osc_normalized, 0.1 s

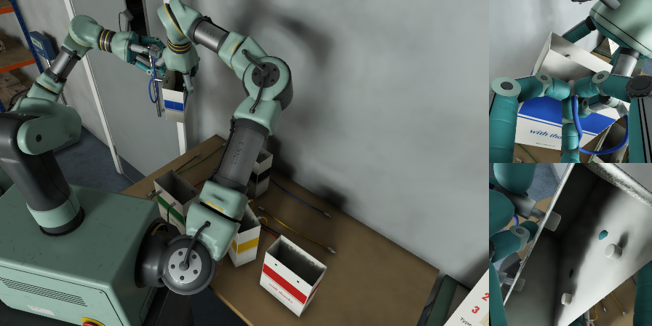R 571 -10 1342, 42 19 -89, 16 -98 -14, 67, tips 0 -45 146, 30 26 146, -30 26 145. L 584 40 1394, 8 -97 -21, -81 -19 55, 6, tips 0 13 132, 8 -5 131, -9 -7 133. Base. Camera -229 -338 1801, 73 11 -68, 20 -98 6

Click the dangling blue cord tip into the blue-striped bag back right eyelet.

[0.000, 0.002, 0.003, -0.003, -0.004, 0.007, 0.26, 0.000, 0.000, 0.000, 0.000, 0.000, 0.000, 0.006, 0.002, 0.001, 0.000, -0.009, -0.001, 0.000, 0.000, 0.000, 0.89, 0.000, 0.000, 0.000, 0.000, 0.000, 0.000, 0.000, 0.000, 0.000, 0.000, 0.000, 0.000]
